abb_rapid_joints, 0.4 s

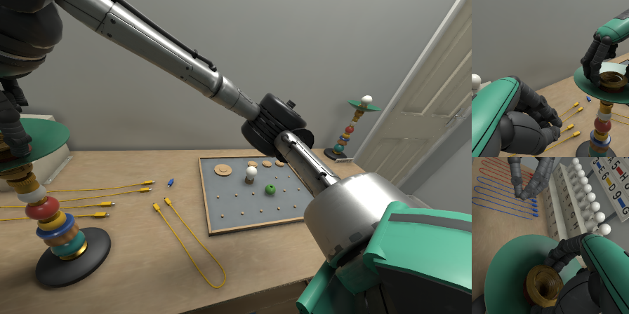R joints 107 26 -64 99 77 -81 35, 526 43 313, 1 9 -100, 78 62 7, 52, tips 15 13 125, 23 80 126, 6 80 125, -10 41 61, -22 40 55. L joints 76 47 -24 81 108 -87 -4, 565 209 316, -23 -57 -79, -73 63 -25, 0, tips 14 -43 124, 21 -52 125, 4 -52 125, -12 -51 122, -28 -53 109. Torso joints 163. Base. Head -41 24. Camera 173 -60 472, 58 -60 -55, -64 -76 15
T_ROB_R: MoveAbsJ [106.7,26.2,-64.3,99.0,76.9,-80.8,35.0], vmax, fine, tool0;
T_ROB_R: g_MoveTo 52.1;
T_ROB_R: Set_thumb [14.9,13.0,124.5];
T_ROB_R: Set_index [23.5,80.3,125.8];
T_ROB_R: Set_middle [6.3,80.1,125.2];
T_ROB_R: Set_ring [-10.3,41.0,60.8];
T_ROB_R: Set_little [-21.6,40.3,55.3];
T_ROB_L: MoveAbsJ [75.6,46.8,-24.5,80.9,108.4,-87.2,-4.0], vmax, fine, tool0;
T_ROB_L: g_MoveTo 0.0;
T_ROB_L: Set_thumb [13.8,-42.7,123.7];
T_ROB_L: Set_index [21.2,-51.8,125.4];
T_ROB_L: Set_middle [3.7,-51.7,124.9];
T_ROB_L: Set_ring [-12.4,-51.0,121.8];
T_ROB_L: Set_little [-28.0,-53.1,109.4];
Set_torso [163.2];
Set_base [0.0,0.0,0.0];
Set_head [-40.9,24.0];

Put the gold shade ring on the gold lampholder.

T_ROB_R: MoveAbsJ [113.2,21.4,-70.8,101.0,65.9,-93.3,68.3], vmax, fine, tool0;
T_ROB_R: g_MoveTo 37.4;
T_ROB_R: Set_thumb [15.0,15.9,124.4];
T_ROB_R: Set_index [23.1,77.9,125.7];
T_ROB_R: Set_middle [6.4,78.8,125.5];
T_ROB_R: Set_ring [-10.5,41.2,60.6];
T_ROB_R: Set_little [-21.1,40.0,55.6];
T_ROB_L: MoveAbsJ [75.7,46.8,-24.5,80.9,108.4,-87.3,-3.9], vmax, fine, tool0;
T_ROB_L: Set_thumb [15.0,-45.2,122.9];
T_ROB_L: Set_index [21.5,-49.8,124.6];
T_ROB_L: Set_middle [3.7,-51.9,124.8];
T_ROB_L: Set_ring [-12.4,-51.9,121.8];
T_ROB_L: Set_little [-27.9,-53.1,109.4];
